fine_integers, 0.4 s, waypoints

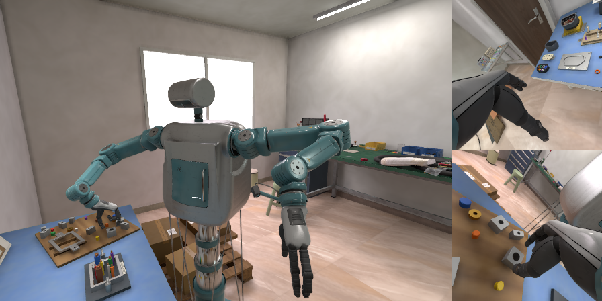R 265 -374 70, 0 0 -100, -90 44 1, 31, tips 15 15 124, 15 79 126, 6 43 75. L 373 500 248, 0 0 -100, -86 -50 0, 96, tips 15 12 123, 21 -106 124, 4 -106 125. Base. Camera 821 598 606, -85 -50 -19, -50 86 -2
26515,-37361,7000,16608,-26655,-99,3134,1497,1493,12428,1513,7905,12557,637,4349,7470,37290,49953,24760,27226,-15637,64,9600,1521,1201,12309,2119,-10568,12423,410,-10622,12529,0,0,0

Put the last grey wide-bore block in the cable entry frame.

26536,-37394,3944,16506,-26748,72,3146,1503,1475,12429,1517,7912,12555,636,4340,7471,37261,49944,24782,27226,-15637,68,9600,1521,1201,12309,2119,-10568,12423,410,-10622,12529,-1,-4,-1
